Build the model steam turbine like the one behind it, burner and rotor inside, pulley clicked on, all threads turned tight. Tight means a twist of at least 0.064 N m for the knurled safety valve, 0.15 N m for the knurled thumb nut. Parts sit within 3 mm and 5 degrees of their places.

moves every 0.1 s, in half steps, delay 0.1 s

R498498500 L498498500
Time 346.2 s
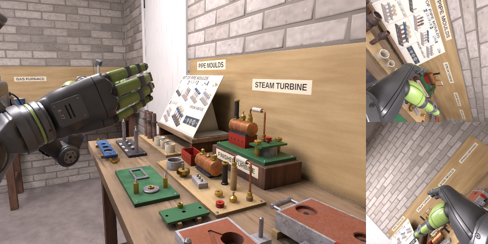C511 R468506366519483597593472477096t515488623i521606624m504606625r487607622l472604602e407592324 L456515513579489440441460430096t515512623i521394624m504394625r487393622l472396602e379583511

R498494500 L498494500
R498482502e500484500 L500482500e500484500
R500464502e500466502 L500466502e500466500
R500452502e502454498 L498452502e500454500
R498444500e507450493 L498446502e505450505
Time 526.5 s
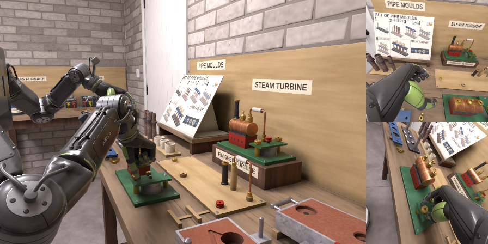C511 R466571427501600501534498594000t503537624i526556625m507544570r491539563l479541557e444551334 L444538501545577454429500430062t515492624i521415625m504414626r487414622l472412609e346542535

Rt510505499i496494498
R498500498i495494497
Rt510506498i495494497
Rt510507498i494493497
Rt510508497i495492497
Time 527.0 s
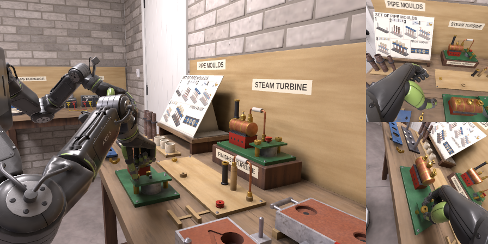C511 R466571427502600501534498594003t507533625i522559626m507544570r491539563l479541557e444551334 L444538501545577454429500430062t515492624i521415625m504414626r487414622l472412609e346542535

Rt509509497
Rt508510497i499491497
Rt504499500i499501500
Rt503496500i499504500
Rt501495500i499504500
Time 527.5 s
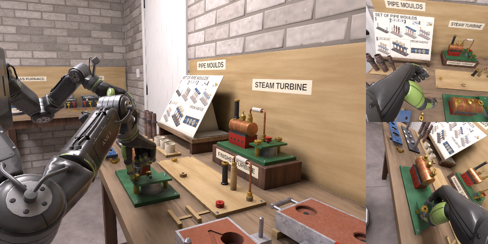C511 R466571427502600501534498594008t516530625i516563626m507544570r491539563l479541557e444551334 L445538501545577454429499430062t515492624i521415625m504414626r487414622l472412609e346542535

Rt496497500i502503500
Rt490500500i509500500
Rt486505500i513496500
Rt488507500i512493500
Rt495508499i505492499
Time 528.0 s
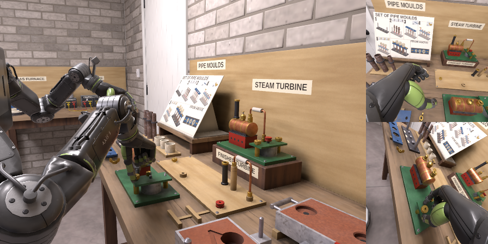C511 R466571427501600501534498594009t504529625i526563626m507544570r491539563l479541557e444551334 L444538501545577454429500430062t515492624i521415625m504414626r487414622l472412609e346542535

Rt503509499i498491498
Rt507510499i494490497
Rt509507500
Ri496494498
Rt509505499i496494498
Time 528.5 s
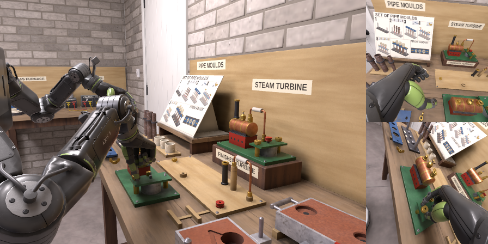C511 R466571427501600501534498594000t503536625i527556625m507544570r491539563l479541557e444551334 L444538501545577454429500430062t515492624i521415625m504414626r487414622l472412609e346542535

Rt509506498i495494497
Rt510506498i495494497
Rt510507498i494493497
Rt510508497i495492497
Rt509509497i495492497
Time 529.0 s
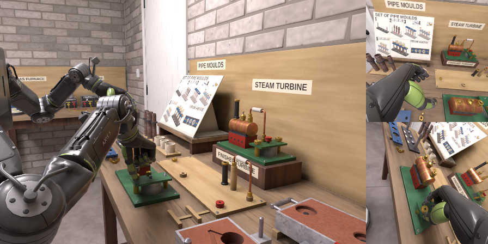C511 R466571427502600501534498594005t510532625i520560626m507544570r491539563l479541557e444551334 L444538501545577454429499430062t515492624i521415625m504414626r487414622l472412609e346542535

Rt508510497
Rt504500500i498500500
Rt502497500i499503500
Rt501495500i499504500
Rt498496500i501503500
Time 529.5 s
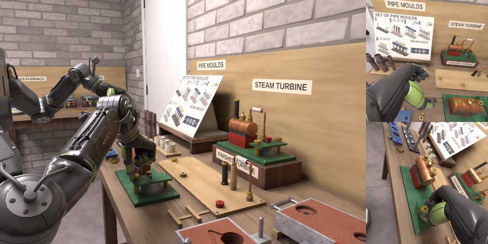C511 R466571427502600501534498594009t516530625i515563626m507544570r491539563l479541557e444551334 L444538501545577454429500430062t515492624i521415625m504414626r487414622l472412609e346542535

Rt492499500i506501500
Rt487503500i512497500
Rt486507500i513494500
Rt492508499i508493499
Rt500509499i501492499
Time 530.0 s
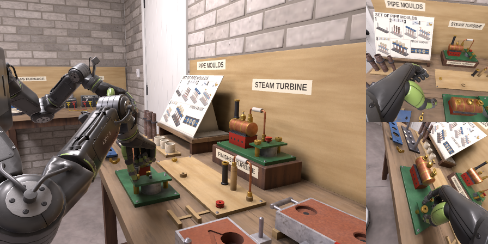C511 R466571427502600501534498594009t504529625i527563626m507544570r491539563l479541557e444551334 L444538501545577454429500430062t515492624i521415625m504414626r487414622l472412609e346542535

Rt506510499i495490498
Rt508510499i494490498
Rt508505500i495493498
Rt509505499i496494497
Rt510505499i496494497
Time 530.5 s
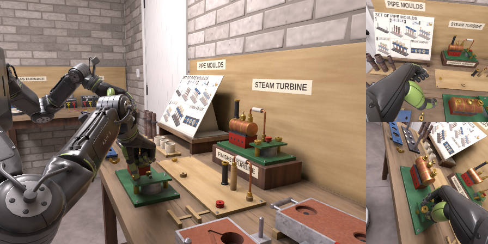C511 R466571427501600501534498594000t503536624i526556626m507544570r491539563l479541557e444551334 L444538501545577454429500430062t515492624i521415625m504414626r487414622l472412609e346542535

Rt510506498i495494497
Rt510507498i495493497
Rt510507498i495493497
Rt509509497i495492497
Rt509509497
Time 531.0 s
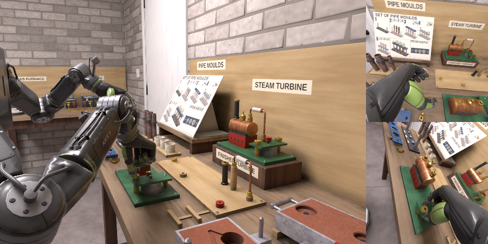C511 R466571427502600501534498594005t510532625i520560626m507544570r491539563l479541557e444551334 L444538501545577454429499430062t515492624i521415625m504414626r487414622l472412609e346542535

hold
Rt503498500i499501500
Rt502496500i499504500
Rt500496500i499504500
Rt495497500i504502500
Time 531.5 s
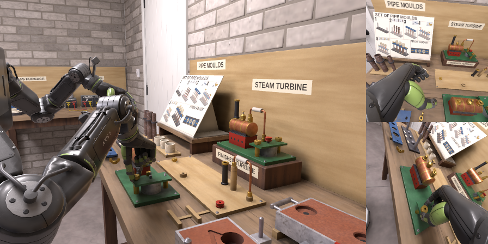C511 R466571427501600501534498594009t516529625i515563626m507544570r491539563l479541557e444551334 L444538501545577454429500430062t515492624i521415625m504414626r487414622l472412609e346542535

Rt489501500i510499500
Rt486505500i513495500
Rt489508499i510493499
Rt496508499i503493499
Rt504509499i497491498
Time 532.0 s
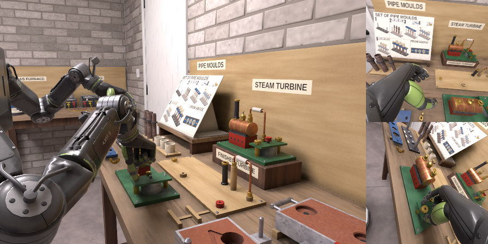C511 R466571427501600501534498594006t502531625i528561626m507544570r491539563l479541557e444551334 L444538501545577454429500430062t515492624i521415625m504414626r487414622l472412609e346542535

Rt508510499i495490497
Rt509506500i496493498
Ri496494498
Rt509505499i496494498
Rt509505498i495494497
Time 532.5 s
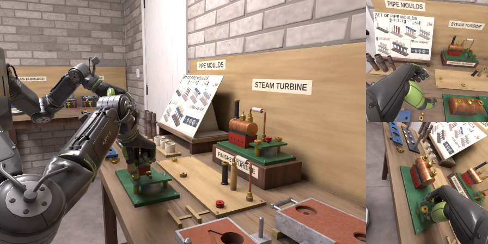C511 R466571427502600501534498594000t505535625i526557625m507544570r491539563l479541557e444551334 L444538501545577454429500430062t515492624i521415625m504414626r487414622l472412609e346542535

Rt510506498i495494497
Rt510507498i494493497
Rt510508498i494492497
Rt509509497
Rt508510497
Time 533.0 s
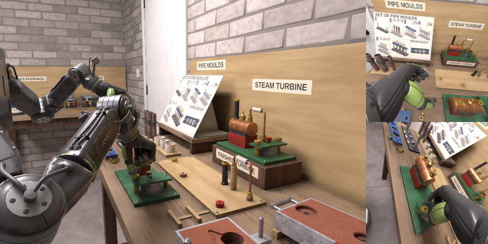C511 R466571427502600501534498594005t511532625i519561626m507544570r491539563l479541557e444551334 L444538501545577454429499430062t515492624i521415625m504414626r487414622l472412609e346542535

Rt504499500i499501500
Rt503497500i499503500
Rt502496500i499504500
Rt497497500i501503500
Rt491499500i508501500
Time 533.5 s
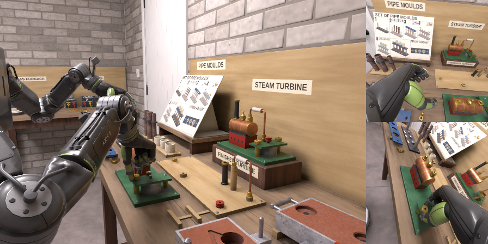C511 R466571427501600501534498594010t517528625i515564626m507544570r491539563l479541557e444551334 L444538501545577454429500430062t515492624i521415625m504414626r487414622l472412609e346542535

Rt486503500i512497500
Rt486507500i512494500
Rt493508499i506493499
Rt502509499i500491498
Rt507510499i495490498
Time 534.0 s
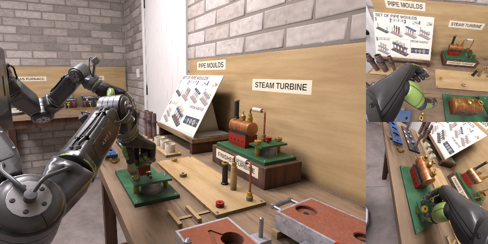C511 R466571427501600501534498594005t500532625i529560626m507544570r491539563l479541557e444551334 L444538501545577454429500430062t515492624i521415625m504414626r487414622l472412609e346542535

Rt508509499i495490498
Rt508505499i495493498
Rt509505499i496494497
Rt509505499i495494497
Rt510506498i495494497
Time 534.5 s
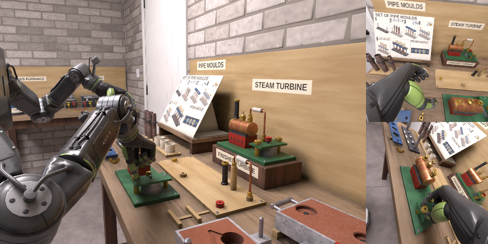C511 R466571427502600501534498594000t504535624i525557626m507544570r491539563l479541557e444551334 L444538501545577454429500430062t515492624i521415625m504414626r487414622l472412609e346542535

Rt510507498i494493497
Rt510508497
Rt510509497i496491497
hold
Rt507510497
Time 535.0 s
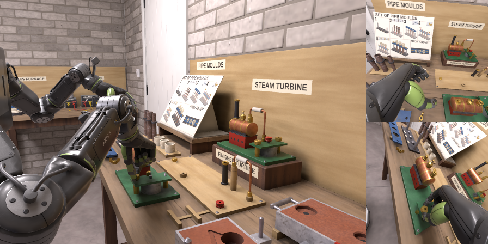C511 R466571427502600501534498594006t512531624i518561626m507544570r491539563l479541557e444551334 L444538501545577454429499430062t515492624i521415625m504414626r487414622l472412609e346542535

Rt503498500i499502500
Rt502495500i499505500
Rt500496500
Rt494498500i505502500
Rt488502500i511498500
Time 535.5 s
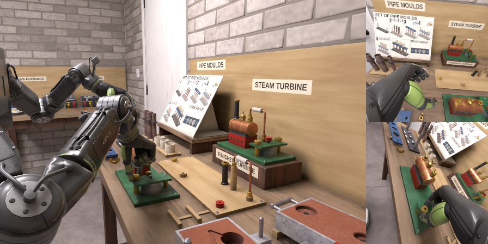C511 R466571427501600501534498594012t517527624i515565626m507544570r491539563l479541557e444551334 L444538501545577454429500430062t515492624i521415625m504414626r487414622l472412609e346542535

Rt485506500i513494500
Rt490507500i509493500
Rt498508500i502492499
Rt505510499i496490498
Rt508510499i494490497
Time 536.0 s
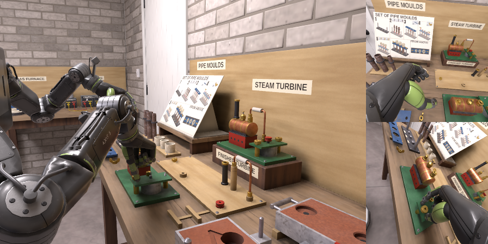C511 R466571427501600501534498594002t501534625i529559626m507544570r491539563l479541557e444551334 L444538501545577454429500430062t515492624i521415625m504414626r487414622l472412609e346542535

Rt508506500i495493498
Rt508505499
Rt509505498i496494497
Rt509506498i495494497
Rt510507498i495493497
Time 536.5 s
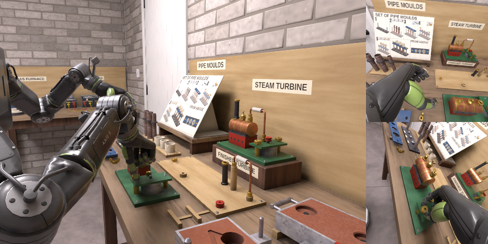C511 R466571427502600501534498594001t505535625i525558626m507544570r491539563l479541557e444551334 L444538501545577454429500430062t515492624i521415625m504414626r487414622l472412609e346542535

Rt510508498i495493497
Rt509509497i495492497
Rt509509497
hold
Rt503499500i499501500
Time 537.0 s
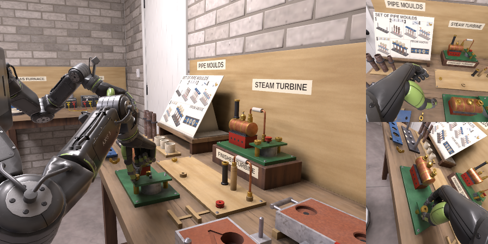C511 R466571427502600501534498594006t513531625i517561626m507544570r491539563l479541557e444551334 L444538501545577454429500430062t515492624i521415625m504414626r487414622l472412609e346542535

Rt502496500i499504500
Rt501496500i499504500
R498500500t497497500i503503500
Rt490500500i509500500
Rt486504500i513496500
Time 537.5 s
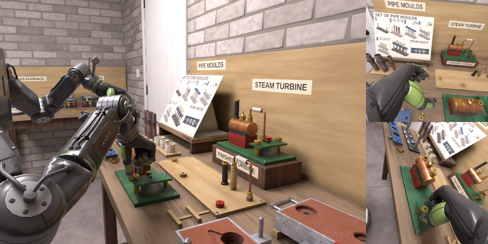C511 R466571427502600501534498594012t516527625i516565626m507544570r491539563l479541557e444551334 L444538501545577454429500430062t515492624i521415625m504414626r487414622l472412609e346542535

Rt487507499i511493499
Rt495508499i505492499
Rt503509499i498491498
Rt508510500i495490498
Rt509507500i495493498
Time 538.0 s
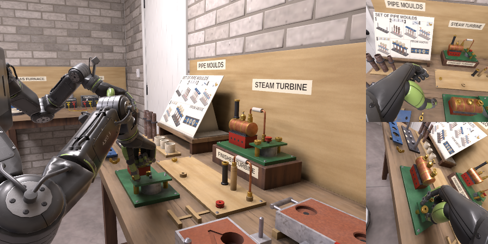C511 R466571427502600501534498594000t502535624i528556625m507544570r491539563l479541557e444551334 L444538501545577454429500430062t515492624i521415625m504414626r487414622l472412609e346542535

hold
Rt509506499i496494498
Rt509506498i495494497
Rt510506498i494494497
R498498498t510507498i494494497
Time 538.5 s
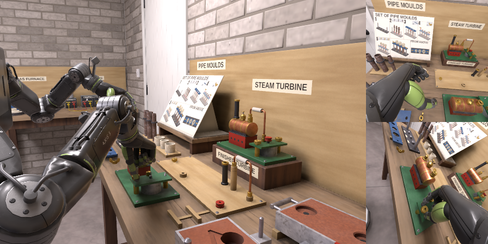C511 R466571427502600501534498594001t505534625i525557626m507544570r491539563l479541557e444551334 L444538501545577454429500430062t515492624i521415625m504414626r487414622l472412609e346542535

Rt510508497i495493497
Rt509509497i496492497
Rt508510497
Rt504500500i498500500
Rt502497500i499503500
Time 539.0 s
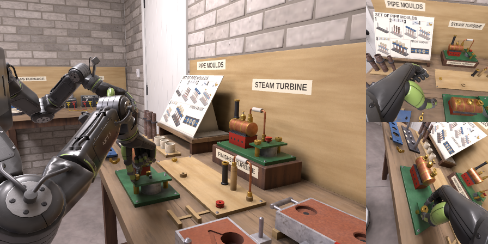C511 R466571427501600501534498594006t514531625i516561625m507544570r491539563l479541557e444551334 L445538501545577454429499430062t515492624i521415625m504414626r487414622l472412609e346542535

Rt502496500i500505500
Rt499497500i501503500
Rt493499500i507501500
Rt487503500i512497500
Rt486506500i513494500
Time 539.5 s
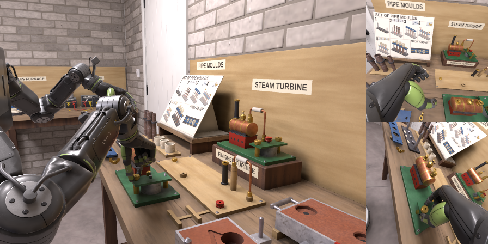C511 R466571427502600501534498594012t512527625i520565626m507544570r491539563l479541557e444551334 L444538501545577454429500430062t515492624i521415625m504414626r487414622l472412609e346542535

Rt491507499i507493499
Rt499509499i500492498
Rt506510499i495490498
Rt509510499i495490498
Rt509505500i496493499
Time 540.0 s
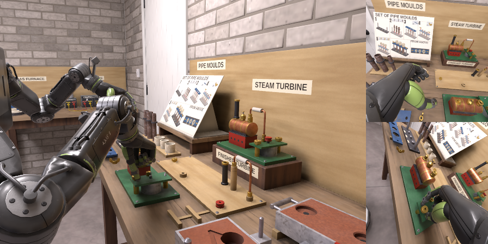C511 R466571427502600501534498594000t502536624i527556625m507544570r491539563l479541557e444551334 L444538501545577454429500430062t515492624i521415625m504414626r487414622l472412609e346542535

Ri496494498
Rt509505499i495494497
Rt510506498i495494497
Rt511507498i495494497
Ri495493497
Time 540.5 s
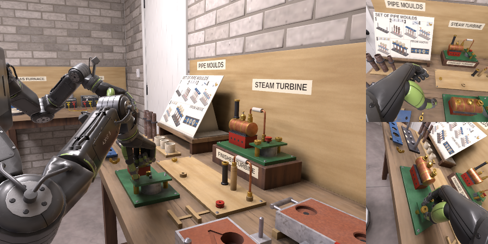C511 R466571427502600501534498594002t506534625i524558626m507544570r491539563l479541557e444551334 L444538501545577454429500430062t515492624i521415625m504414626r487414622l472412609e346542535

Rt510509497i495492497
Rt509510497
Rt508510497
Rt504498500i499502500
Rt503496500i499505500
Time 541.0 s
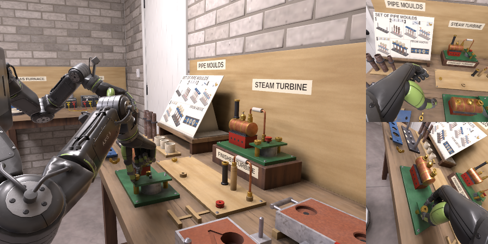C511 R466571427502600501534498594006t514531625i516561626m507544570r491539563l479541557e444551334 L444538501545577454429499430062t515492624i521415625m504414626r487414622l472412609e346542535

Rt501496500
Rt495497500i504502500
Rt488501500i509499500
Rt485505500i513495500
Rt489508499i510493499
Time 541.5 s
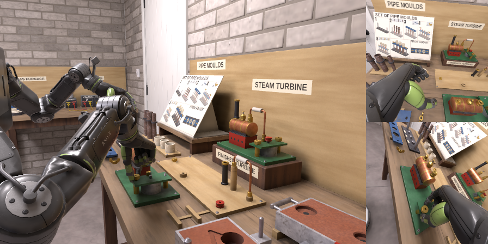C511 R466571427501600501534498594013t511527625i520565626m507544570r491539563l479541557e444551334 L444538501545577454429500430062t515492624i521415625m504414626r487414622l472412609e346542535

Rt497508499i504492499
Rt504510499i497491498
Rt508510499i495490498
Rt508506500i495493498
Rt509505499i496494498
